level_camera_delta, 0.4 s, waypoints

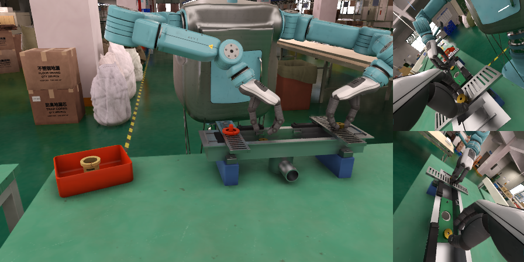R 184 303 797, 0 100 0, 91 0 -42, 24, tips 15 27 124, 21 67 125, 4 67 125. L 406 300 821, -5 100 -1, 99 5 11, 19, tips 15 -29 124, 21 -64 125, 4 -62 125. Base. Camera 438, 0 36 93, 100 1 0

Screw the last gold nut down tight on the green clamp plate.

R439470495498498496486t501511497i500493498m500496499 L499492500500500500485t501490498i500506498m500502499
